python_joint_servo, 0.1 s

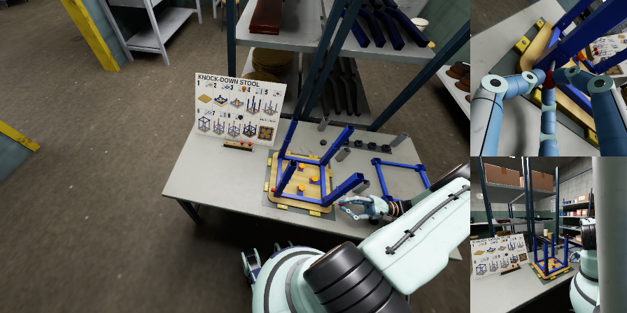R joints 74 79 78 39 100 -98, 174 -298 58, 37 91 -19, 92 -32 25, 11, tips 0 -13 145, 12 6 145, -12 6 145. Torso joints 267. Base. Camera 41 195 783, 54 -12 -84, -21 -98 0
arm.servo_j([1.292, 1.374, 1.358, 0.689, 1.753, -1.703])
arm.gripper.move(0.011)
arm.move_thumb(0.000, -0.013, 0.145)
arm.move_index(0.012, 0.006, 0.145)
arm.move_middle(-0.012, 0.006, 0.145)
torso.move(0.267)
base.move(0.000, 0.000, 0.000)

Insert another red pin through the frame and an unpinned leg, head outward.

arm.servo_j([1.287, 1.370, 1.371, 0.692, 1.745, -1.707])
arm.gripper.move(0.008)
arm.move_thumb(0.000, 0.005, 0.134)
arm.move_index(-0.013, -0.007, 0.127)
arm.move_middle(0.013, -0.007, 0.128)
